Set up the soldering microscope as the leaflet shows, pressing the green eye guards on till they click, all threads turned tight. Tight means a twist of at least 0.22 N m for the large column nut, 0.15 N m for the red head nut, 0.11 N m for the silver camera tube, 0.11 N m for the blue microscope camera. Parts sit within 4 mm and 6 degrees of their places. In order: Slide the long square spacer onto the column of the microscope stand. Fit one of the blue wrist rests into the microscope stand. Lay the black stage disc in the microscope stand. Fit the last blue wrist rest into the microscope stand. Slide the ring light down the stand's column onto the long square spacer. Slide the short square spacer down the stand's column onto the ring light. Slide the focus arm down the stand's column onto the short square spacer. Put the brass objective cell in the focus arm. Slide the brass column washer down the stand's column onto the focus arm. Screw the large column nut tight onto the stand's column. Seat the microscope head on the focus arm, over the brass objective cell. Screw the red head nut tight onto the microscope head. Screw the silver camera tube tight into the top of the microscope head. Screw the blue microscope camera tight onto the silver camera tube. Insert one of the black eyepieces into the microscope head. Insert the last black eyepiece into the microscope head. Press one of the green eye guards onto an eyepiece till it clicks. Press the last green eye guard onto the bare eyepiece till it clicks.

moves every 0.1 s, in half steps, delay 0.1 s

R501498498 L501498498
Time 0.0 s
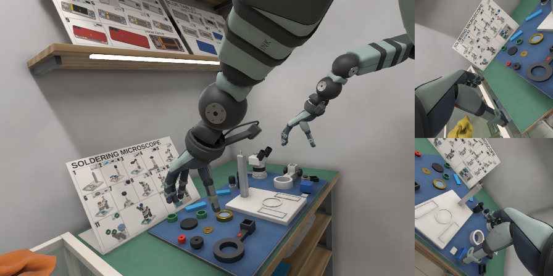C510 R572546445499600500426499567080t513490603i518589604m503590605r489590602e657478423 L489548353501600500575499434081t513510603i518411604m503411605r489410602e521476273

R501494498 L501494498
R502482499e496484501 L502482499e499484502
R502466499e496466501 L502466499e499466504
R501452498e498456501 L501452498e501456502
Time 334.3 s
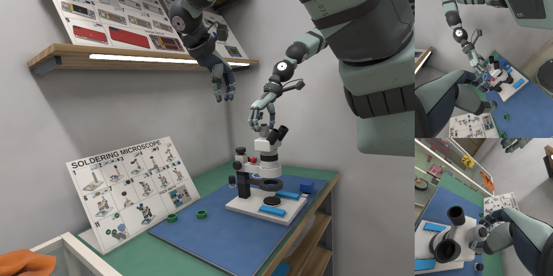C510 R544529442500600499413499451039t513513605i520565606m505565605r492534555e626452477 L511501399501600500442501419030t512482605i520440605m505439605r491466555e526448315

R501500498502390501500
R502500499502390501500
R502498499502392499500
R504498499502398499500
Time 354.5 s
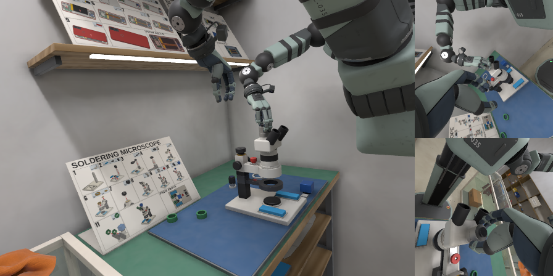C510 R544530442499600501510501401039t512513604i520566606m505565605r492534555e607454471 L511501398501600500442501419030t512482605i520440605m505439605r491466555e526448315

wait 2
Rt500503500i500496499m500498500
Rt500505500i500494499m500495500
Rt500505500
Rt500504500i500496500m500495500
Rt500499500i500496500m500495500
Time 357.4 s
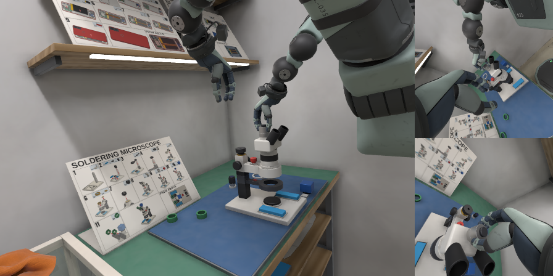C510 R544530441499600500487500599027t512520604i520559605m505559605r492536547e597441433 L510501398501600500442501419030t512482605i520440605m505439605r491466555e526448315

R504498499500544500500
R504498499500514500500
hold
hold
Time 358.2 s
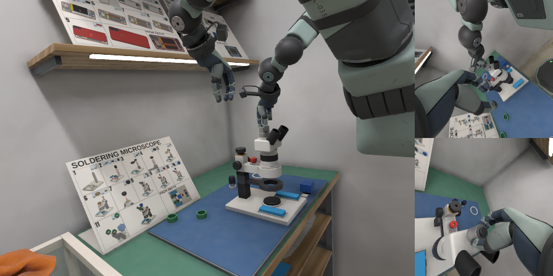C510 R544530441499600500503500600029t512519605i521560606m505560606r492536547e594443431 L510501398501600500442501419030t512482605i520440605m505439605r491466555e526448315

R504500501500464500500t500499500i500501500m500501500
R502500501500444500500m500501500
R504500501500420500500t500497500i500503500m500503500
R504498501500402500500t500495499i500504499m500504499r500499503
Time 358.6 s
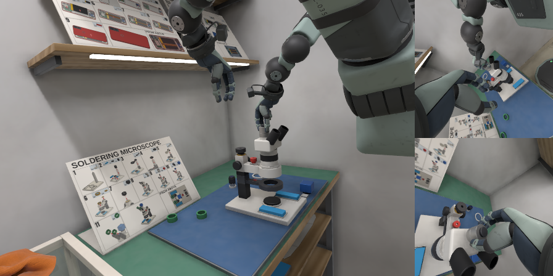C510 R544530441499600499472500596032t512517605i520561606m505562606r492536547e601439438 L510501398501600500442501419030t512482605i520440605m505439605r491466555e526448315

R504498501500394500500t500496499r500499504
R504500501500392500500t500498500i500502500r500499504
R504500501500394500500m501500500r500499505e571532622
R502500499502396499500r500499504
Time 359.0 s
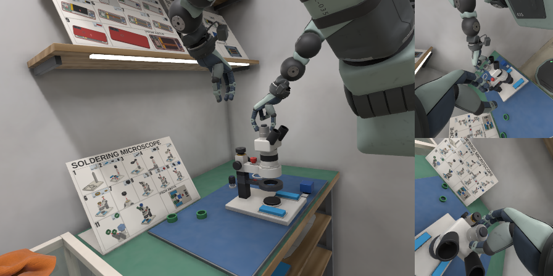C510 R544530441499600499412500548039t512513604i521565605m505565605r492535551e616441460 L511501398501600500442501419030t512482605i520440605m505439605r491466555e526448315

R502498499502398499500i499500500r500499503
R504498499502398499500r500500502
R504498499502394499500
R502500499502392499500
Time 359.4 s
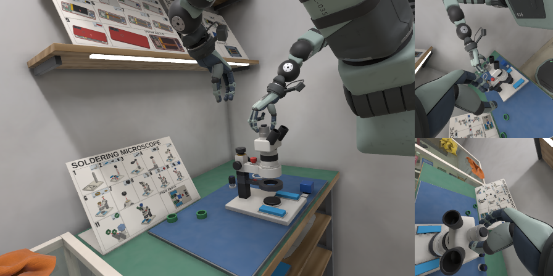C510 R544530442499600500403499474039t512513605i520565605m506565605r492534555e626452478 L511501398501600500442501419030t512482605i520440605m505439605r491466555e526448315

R500500500500392500500e477536523
R500500500500392500500
R502498499502390499500
R504498499502392499500
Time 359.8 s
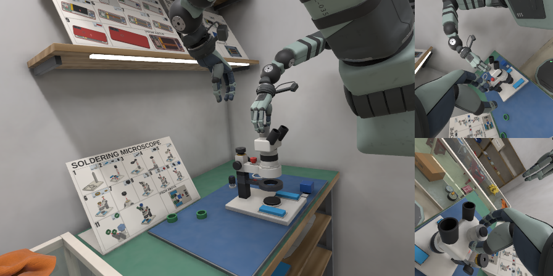C510 R544530442499600500451500413039t512513605i520565605m506565605r492534555e618456479 L511501399501600500442501419030t512482605i520440605m505439605r491466555e526448315

R503498497500416500500
R503498497500448500500
R506500498500476500500
hold
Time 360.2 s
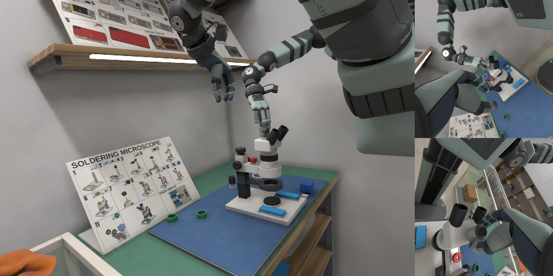C510 R544530442498600501503501400039t512513605i520565605m506565605r492534555e609455473 L510501398501600500442501419030t512482605i520440605m505439605r491466555e526448315

hold
hold
Rt500502500i500499500
R502498499t500505500i500496500m500496500
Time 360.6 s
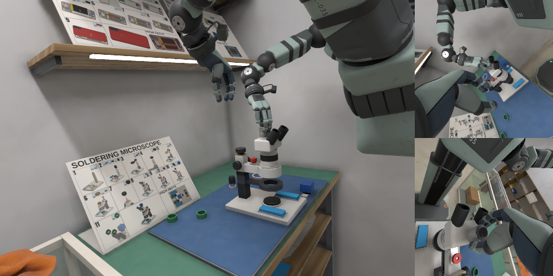C510 R544530442498600500504501400039t512513605i520565605m506565605r492534555e609455473 L511501398501600500442501419030t512482605i520440605m505439605r491466555e526448315

Rt500506500i500495500
Rt500506500i500495500m500495500
Rt500501500i500495500m500495500
Ri500495500
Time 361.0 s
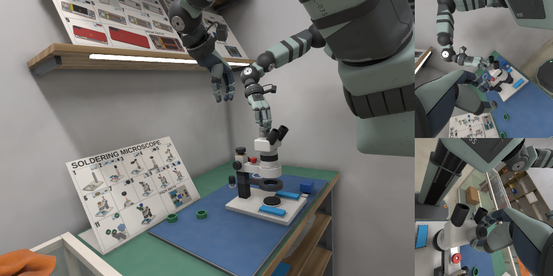C510 R544530442499600500504501400030t512517605i520560605m506560605r492534555e609455473 L511501398501600500442501419030t512482605i520440605m505439605r491466555e526448315

Rt501507498i500498499m500498499
Rt501515497i500496499m500497499r500500498
Rt502520495i499493498m499494498
R504498499500518500500r500500497
R504498499500542500500i499491498m500492497
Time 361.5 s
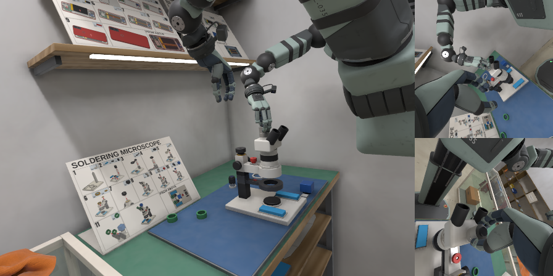C510 R544530442499600501499501400027t512519604i520559605m505560605r492534553e610455474 L510501398501600500442501419030t512482605i520440605m505439605r491466555e526448315

R504500499500570500500r500500498
R504500499500592500500r500500498e564514539
R504498499501604502500t502518495r500500498
R504498499499606502500
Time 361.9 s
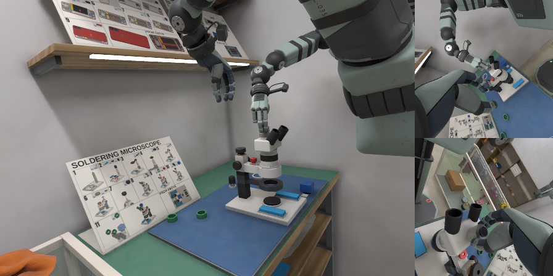C510 R544530442499600501448500415027t512519604i520559605m506559605r492534551e623457480 L511501398501600500442501419030t512482605i520440605m505439605r491466555e526448315

R503500497498608501500r500500498
R501500498500608500500
R501500498500606500500
R501500498501604502500t504517496r500501498e458446432
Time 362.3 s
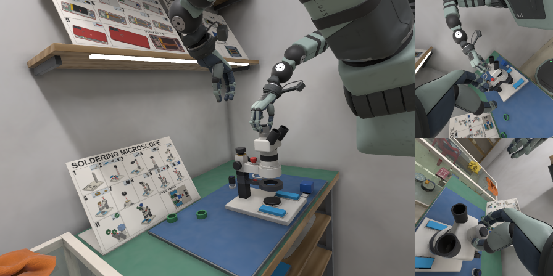C510 R544530442499600500401499487027t511520604i520559605m506560605r492534549e625449475 L511501398501600500442501419030t512482605i520440605m505439605r491466555e526448315

R502500499500602500500
R502498499500602500500
R502498499500606500500
R502498499501608502500r499501499
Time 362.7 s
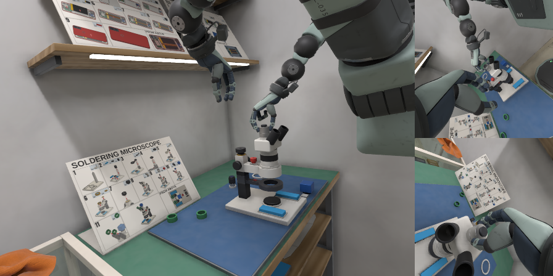C510 R544530441499600499419500559027t512519605i520559605m506559605r492535547e611439453 L511501398501600500442501419030t512482605i520440605m505439605r491466555e526448315

R502498499501608502500e425504402
R502498499499608502500
R502500499499590502500
R502498499500560500500
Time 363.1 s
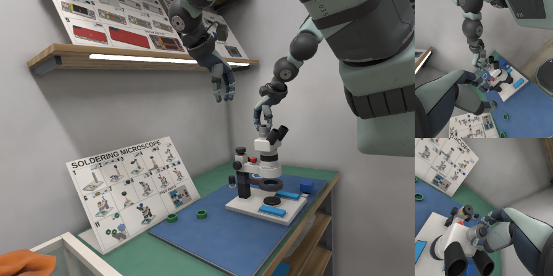C510 R544530441498600500481500598027t512520605i520559605m506559605r491536546e597441435 L510501398501600500442501419030t512482605i520440605m505439605r491466555e526448315

R502498499500532500500
hold
hold
Rt503513497i499494498m500494498
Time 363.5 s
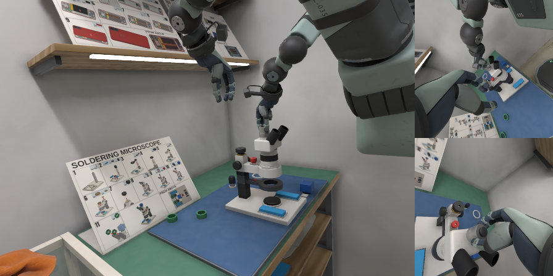C510 R544530441499600500495500600027t512520605i520559605m506560605r491536546e595443432 L511501398501600500442501419030t512482605i520440605m505439605r491466555e526448315

R502498501500496500500t501504500i500498500m500498500
R502498501500490500500t500499500i500501500m500501500
R502498499500482500500
R502500499500464500500i500501500m500501500
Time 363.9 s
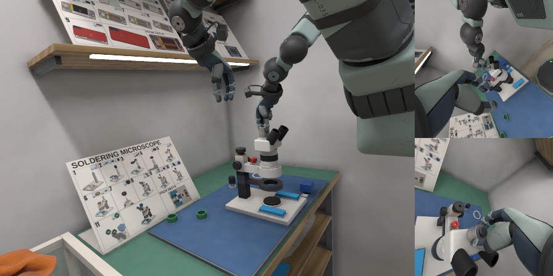C510 R544530441499600500490500599030t512518605i521560605m506561605r491536546e596442433 L510501398501600500442501419030t512482605i520440605m505439605r491466555e526448315

R504500501500444500500t500499500i500501500m500501500
R506500500500420500500t500497500i500503500m500503500
R506500500499402498500t500495500i500504500m500505500r500499503
R504498501499394498500t500496500r501498505e567504609
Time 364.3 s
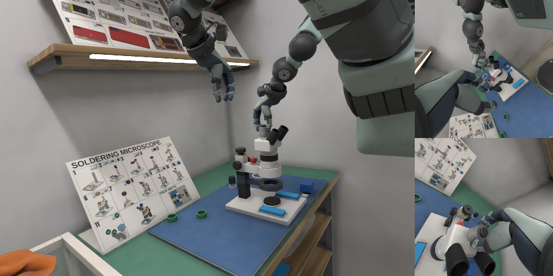C510 R544530441499600500444500583034t512516605i521562605m506563605r491536547e606438445 L510501398501600500442501419030t512482605i520440605m505439605r491466555e526448315

R504498501500392500500t500498500m500501500r501498507
R504500501500394500500
R502500499500396500500r500500504
R502500499502394499500
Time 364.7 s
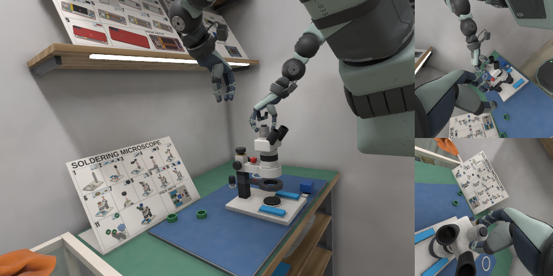C510 R544530442499600499402499520039t512513605i521565605m506565605r492534554e622446470 L511501399501600500442501419030t512482605i520440605m505439605r491466555e526448315

R502498499502392499500
R502498499502392499500
R502498499502392499500
R502500499500390500500
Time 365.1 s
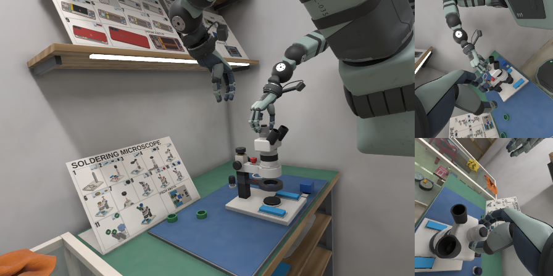C510 R544530442500600500417500444039t512513605i521565605m506565605r492534555e625455480 L511501398501600500442501419030t512482605i520440605m505439605r491466555e526448315

R502500499500390500500
R502500499500392500500
R503498497502396499500
R503498497502424499500
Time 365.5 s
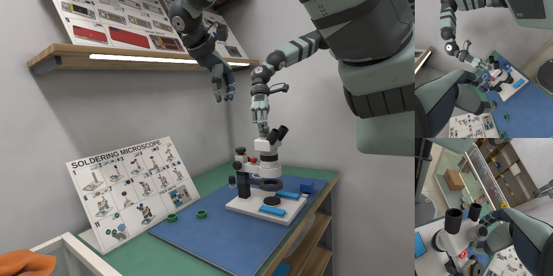C510 R544530442499600501492501400039t512513605i521565605m506565605r492534555e611455474 L510501399501600500442501419030t512482605i520440605m505439605r491466555e526448315

R504498499500456500500
R506498500500482500500
hold
R504500501500500500500
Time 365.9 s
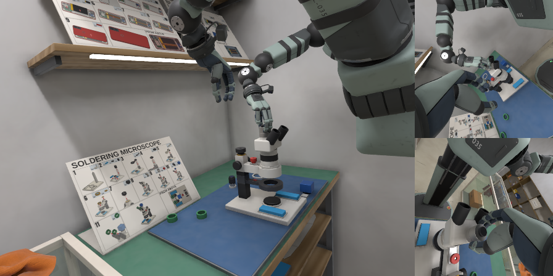C510 R544530442499600501513501401039t512513605i521565605m506565605r492534555e607454471 L510501398501600500442501419030t512482605i520440605m505439605r491466555e526448315

hold
Rt500502500i499498500m500499500
Rt500506500i499495500m500495500
Ri500495500
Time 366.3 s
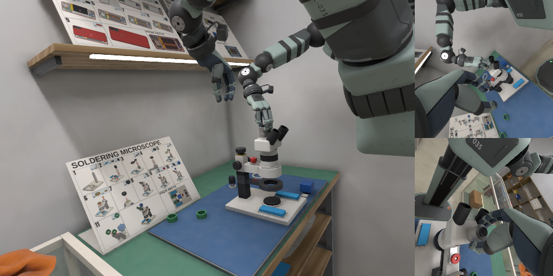C510 R544530442499600501513501401038t512514605i520564605m506565605r492534555e606454471 L510501398501600500442501419030t512482605i520440605m505439605r491466555e526448315

Rt500506500i500495500m500495500
Rt501500500i500495500m500495500
Rt501501500i500499500m499500500
Rt501508498i500497499m500498499
Rt501516496i499494498m500495498r500500498
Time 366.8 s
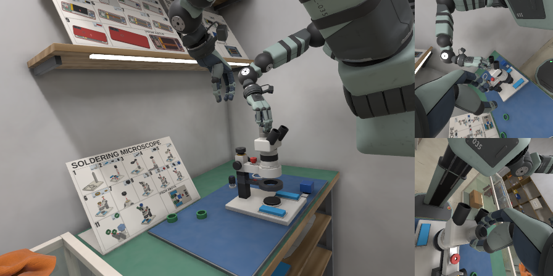C510 R544530442499600501513501401029t513518605i520559605m505560605r492534555e606454471 L510501398501600500442501419030t512482605i520440605m505439605r491466555e526448315

R504498501500502500500t501519495i499491498m500492498
R504498499500520500500r500500497e516510521
R504498499500544500500i499490498m499492498
R504498499499572502500r500500498
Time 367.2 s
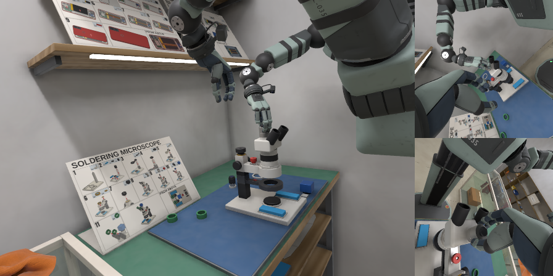C510 R544530442499600501497501400027t512519604i520559605m505559605r492534552e610456474 L510501398501600500442501419030t512482605i520440605m505439605r491466555e526448315

R504498499499596502500r500500498
R504498499501606502500
R504500499500608500500t503518496r500500498
R504500499498608501500
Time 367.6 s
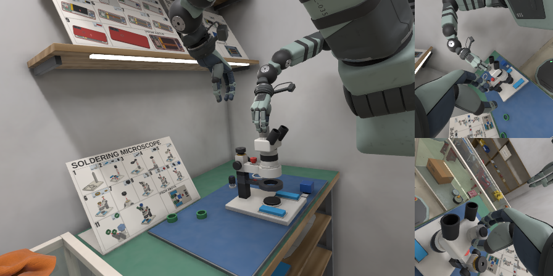C510 R544530442499600500423500437027t511519604i520558605m505559605r492534550e624456481 L511501398501600500442501419030t512482605i520440605m505439605r491466555e526448315

R504500499498606501500t504517496m500492497r500501498
R502500499500604500500e488460462
R501500498500604500500
R503500497500604500500r500501499
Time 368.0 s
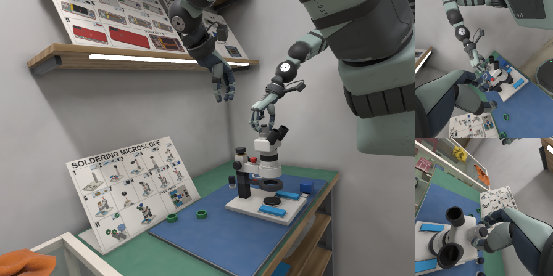C510 R544530442499600499400499499027t512519605i521559606m505559605r492535548e624448473 L511501398501600500442501419030t512482605i520440605m505439605r491466555e526448315

R503500497500604500500
R502500499502604499500e422458384
R502498499500606500500
R502498499500608500500
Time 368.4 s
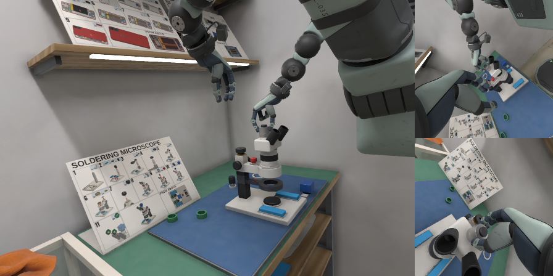C510 R544530441499600499427500569027t512519605i521559606m505559605r492536548e609439450 L510501398501600500442501419030t512482605i520440605m505439605r491466555e526448315

R502498499500608500500
R502498499501602502500
R502500499501590502500
R504498499500562500500e467516451
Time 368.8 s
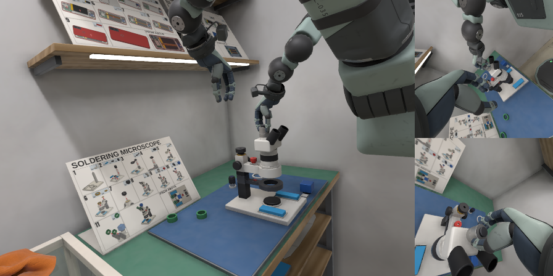C510 R544531441498600500492500600027t512519605i521559606m505559605r492536548e595442433 L510501398501600500442501419030t512482605i520440605m505439605r491466555e526448315

hold
hold
hold
hold
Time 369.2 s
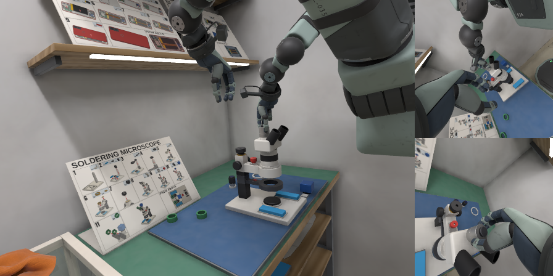C510 R544531441498600500504500600027t512519605i521559606m505559605r492536548e594443429 L511501398501600500442501419030t512482605i520440605m505439605r491466555e526448315

hold
hold
R504496499
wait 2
Rt502511497i498493498m500495498
R504496499500496500500t501503500i500498500m500499500
R504496499500490500500t500499500i500501500m500501500
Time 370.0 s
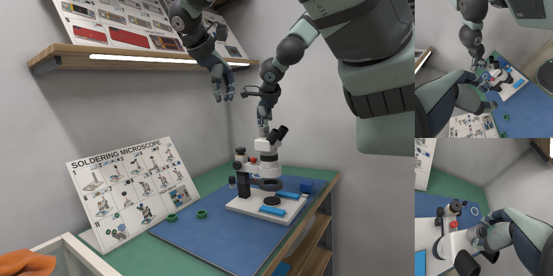C510 R544531441499600500502500600028t512519605i520559606m505560605r492536548e594442429 L510501398501600500442501419030t512482605i520440605m505439605r491466555e526448315

R504498499500482500500
R504498499500464500500t500499500i500501500m500501500
R502498499500444500500
R502498501500420500500t500496500i500503500m500503500
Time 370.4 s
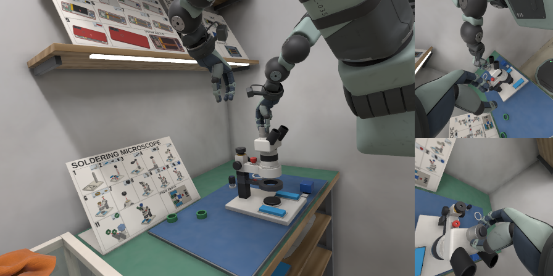C510 R544530441499600499469500595032t512517605i521562606m504562606r492536548e599440433 L510501398501600500442501419030t512482605i520440605m505439605r491466555e526448315

R504500501500400500500t500495500i500505500m500506500r500499503
R506500500500392500500t500496500i500504500r500499504
R504500501500392500500t500499500m501502500r500499505
R502500501502394499500i499500500m501499500r500499505
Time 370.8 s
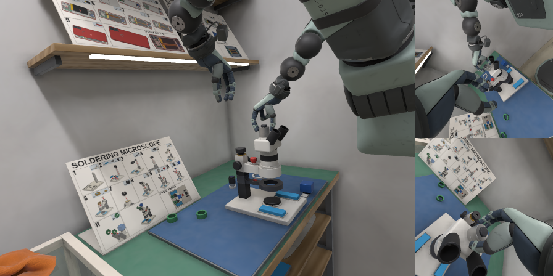C510 R544530441499600499410499544040t512513605i521566606m505567606r492534552e613438452 L511501398501600500442501419030t512482605i520440605m505439605r491466555e526448315

R502500501502394499500
R504498501502396499500
R504498499502396499500r500500501e543564588
R502498499502394499500
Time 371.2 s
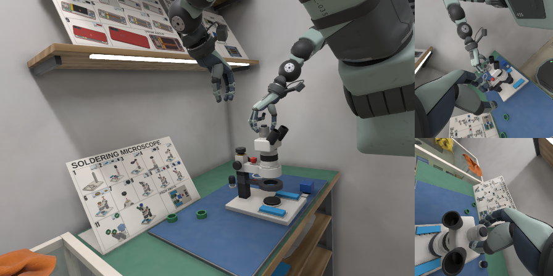C510 R544530442499600500402499479039t512514605i520566606m506566606r492534555e626448474 L511501398501600500442501419030t512482605i520440605m505439605r491466555e526448315

R502498499500390500500
R502498499500390500500
R502500499502390499500
R502500499502408499500
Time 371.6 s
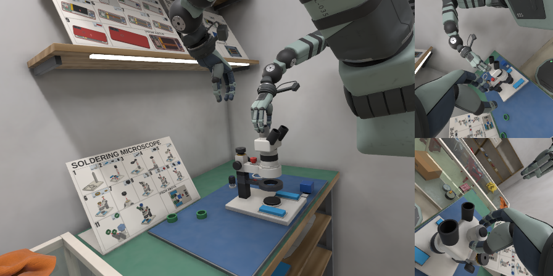C510 R544530442499600501455500411039t512514605i520565606m506566606r492534555e621455478 L511501399501600500442501419030t512482605i520440605m505439605r491466555e526448315

R501498498500432500500
R504498499500462500500
R506500498500486500500
hold
